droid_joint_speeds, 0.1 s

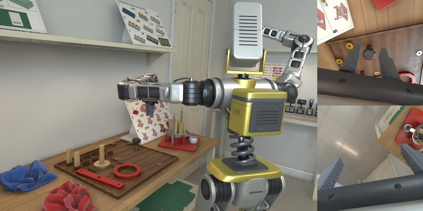R joints -22 143 53 83 -42 108 -144, 378 -244 518, 0 0 -100, 0 100 0, 110. L joints 84 55 -78 94 -93 97 -36, 475 291 207, 1 0 -100, -96 -28 0, 36. Torso joints 465. Base. Camera -788 583 522, 95 -26 -20, -26 -97 4

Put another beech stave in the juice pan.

[0.00, 0.00, 0.00, 0.00, 0.00, 0.00, 0.00, 0.00, -0.21, 0.86, 0.05, 0.36, 0.01, -0.19, -0.22, 0.67, 0.000, 0.000, 0.000, 0.00]
